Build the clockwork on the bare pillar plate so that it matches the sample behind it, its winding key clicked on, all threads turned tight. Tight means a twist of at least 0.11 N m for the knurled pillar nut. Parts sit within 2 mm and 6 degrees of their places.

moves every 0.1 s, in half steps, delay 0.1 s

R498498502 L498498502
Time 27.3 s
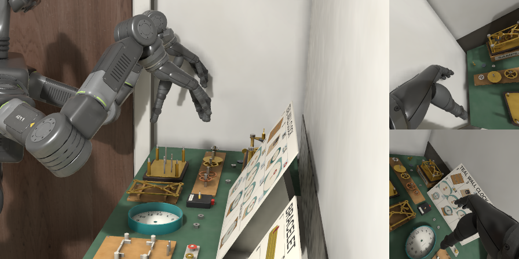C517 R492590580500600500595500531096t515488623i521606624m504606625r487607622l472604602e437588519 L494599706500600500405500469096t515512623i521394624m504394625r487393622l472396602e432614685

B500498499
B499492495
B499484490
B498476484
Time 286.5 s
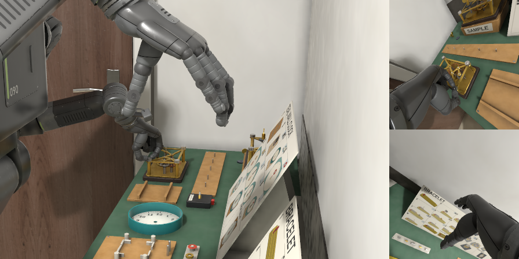C517 R495547428500600500599500488096t515488623i521606624m504606625r487607622l472604602e419547399 L469642647500600500424500435002t518465606i518441608m507456570r490460562l479461556e373605627

L504502500500590500500i504519487m500500497r500500497l500500498
L504502500500590500500e481398591
L502502500500590500500m500500497r500499497l500499498e499426566
L502502500500588500500e513466537
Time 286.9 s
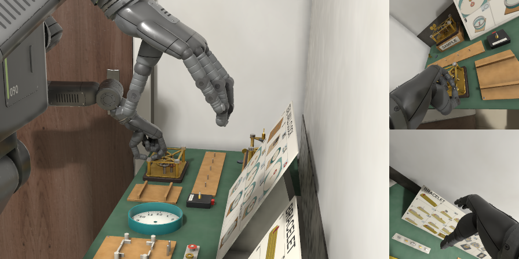C517 R496547428500600500599500487096t515488623i521606624m504606625r487607622l472604602e419547399 L470642647500600500401500490001t518465606i518441608m507456566r490460559l479461553e368587644

L502502498500586500500m500500497r500499498l500499498e525496520
L502502498500582500500e534494527
L502502498500576500500
L502502498500570500500m500499499r500499499l500499499
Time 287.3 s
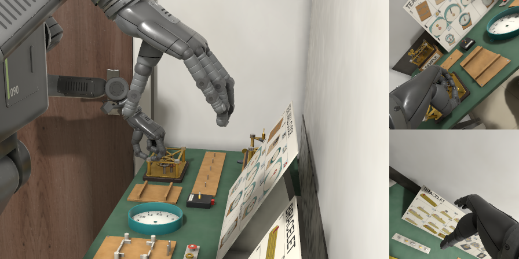C517 R496547428500600500599500487096t515488623i521606624m504606625r487607622l472604602e419547399 L470642647501600500407501538001t518465606i518441608m507456564r490459557l478460552e372585647

L502502498500560500500
L502500498500548502500
L502500498500530502500r499498499l500499500
hold
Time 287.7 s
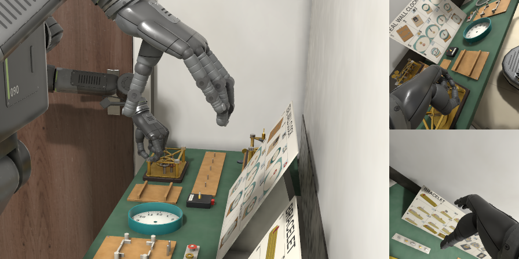C517 R496547428500600500599500487096t515488623i521606624m504606625r487607622l472604602e419547399 L470642647500600500429500571002t518465606i518441608m507455563r490458556l478458551e381582655

hold
hold
Lt501490495i502511494
L500500500502496500500t501500500i500501500
L500500500500480500500t500501500i500499500
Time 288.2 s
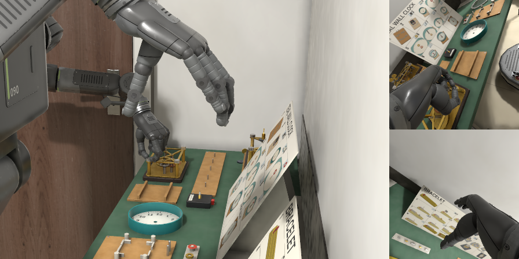C517 R496547428500600500599500487096t515488623i521606624m504606625r487607622l472604602e419547399 L470642647500600500429500571002t518465606i518441608m507455563r490457556l478458551e381582655

L500500500500460500500t500502500i500498500
L500500500500442500500t500503501i500497500
L500498500500428500500t500503502e454544444
L500498500500418498500t500503501i499498500e456562426
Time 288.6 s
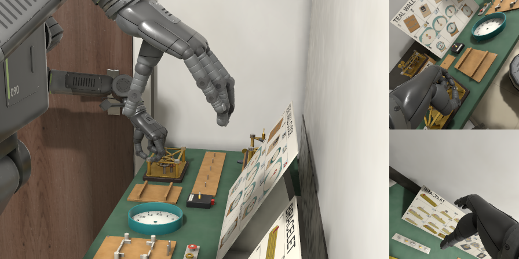C517 R496547428500600500599500487096t515488623i521606624m504606625r487607622l472604602e419547399 L470642647500600500410500543007t518468607i518438609m507455563r490457556l478458551e374585649

L500498500500410498500t500500499i500499500
L500498500500404500500m500501504r500501502l500501501e479576408
L500500500500400500500i500499499m500502507r501503504l501503503
L502500500500398500500m500502508r500502504l501502506e520588397
